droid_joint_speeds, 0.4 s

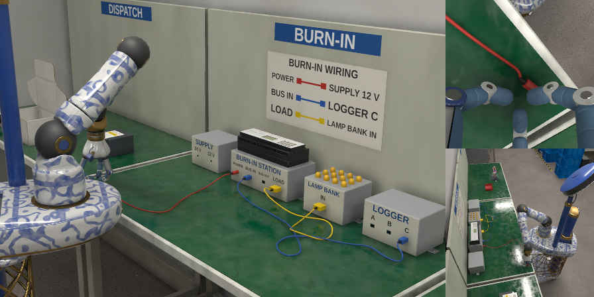R joints -21 48 59 125 -63 43 -9, 186 356 825, -3 5 -100, -66 75 5, 19, tips 0 -18 132, 15 9 133, -15 9 133. Torso joints 520. Base. Camera 52 -1680 1572, 26 92 -30, 96 -27 0

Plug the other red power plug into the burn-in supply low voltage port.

[0.00, 0.04, -0.08, 0.12, -0.19, -0.10, -0.16, 0.86, 0.000, 0.000, 0.000, 0.000, 0.000, 0.000, 0.000, 0.000, 0.000, 0.000, 0.000, 0.000, 0.000]
